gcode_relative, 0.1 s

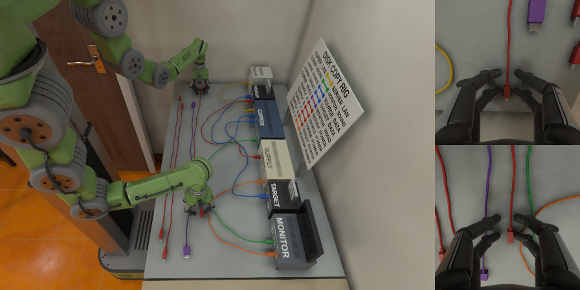R 353 -123 816, -1 2 -100, 98 18 0, 20, tips 19 -18 146, 18 18 147, -18 19 147, -18 -21 147. L 332 574 816, 0 -3 -100, -100 -1 0, 20, tips 19 18 146, 18 -18 147, -18 -18 147, -18 18 146. Base. Camera 397 -522 1677, 2 63 -77, 100 -1 2

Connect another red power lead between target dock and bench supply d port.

T1 G91 G1 X0.0 Y0.0 Z0.0 A0.0 B0.0 C0.0 S20.6
T1 M100 (middle) 0.0 -1.2 -0.1
T2 G91 G1 X0.1 Y-0.5 Z-0.5 A0.0 B0.0 C0.0 S20.7
